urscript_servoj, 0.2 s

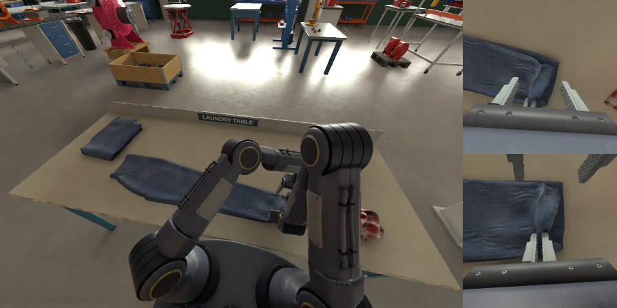R joints -34 52 -25 144 15 -33 3, 345 -146 858, 44 -1 -90, 0 -100 1, 7. L joints -35 78 21 59 -41 77 66, 434 -174 904, -6 18 -98, -1 -98 -18, 75. Torso joints 571. Base. Head 11 49. Camera 50 14 1583, 64 13 -75, 20 -98 0
servoj([-0.5941, 0.9105, -0.4289, 2.5123, 0.2534, -0.5816, 0.0602]) # right
rq_move(238) # right
servoj([-0.6158, 1.3629, 0.3692, 1.0270, -0.7089, 1.3355, 1.1598]) # left
rq_move(81) # left
set_torso([0.571])
set_base([0.000, 0.000, 0.0000])
set_head([0.1997, 0.8507])

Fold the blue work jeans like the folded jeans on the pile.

rq_move(244) # right
servoj([-0.6379, 1.3672, 0.3602, 1.0102, -0.7117, 1.3572, 1.1734]) # left
